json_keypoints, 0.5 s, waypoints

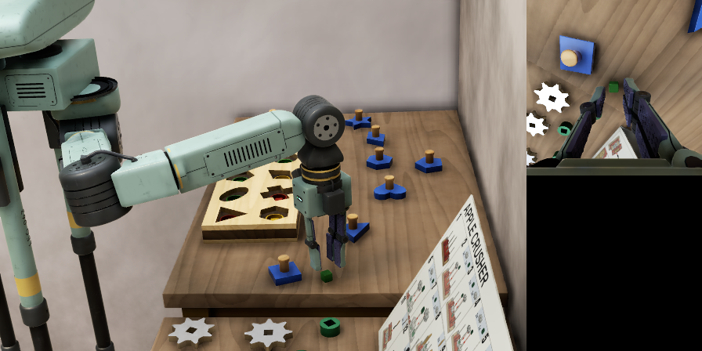R 695 -207 48, 0 0 -100, 82 58 0, 27. Base. Camera 830 -1421 751, -17 90 -41, 99 15 -8
{"arm": {"points": [694.5, -206.7, 167.5, 675.5, -220.1, 47.5, 713.6, -193.1, 47.6]}, "base": [0.0, 0.0, 0.000]}

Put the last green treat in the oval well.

{"arm": {"points": [694.3, -207.6, 147.1, 677.2, -219.0, 27.1, 710.6, -195.8, 27.0]}, "base": [0.7, 0.3, 0.000]}
